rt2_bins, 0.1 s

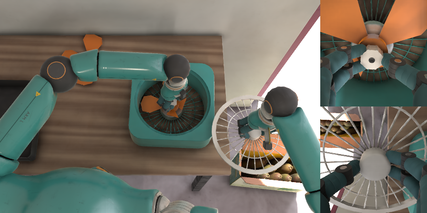R 340 -443 171, 0 -1 -100, -10 99 -1, 32, tips 0 -24 145, 12 23 146, -12 25 146. L 442 -197 85, 0 0 -100, 76 -65 0, 16, tips 0 16 144, 12 -17 146, -12 -16 146. Base. Camera 22 -200 1156, 35 4 -94, 12 -99 0

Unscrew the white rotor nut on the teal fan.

0 128 128 128 128 128 128 221 128 128 128 128 128 128 128 128 127 128 128 128 129 128 160 253 128 128 128 128 128 128 128 128 128 128 128 128
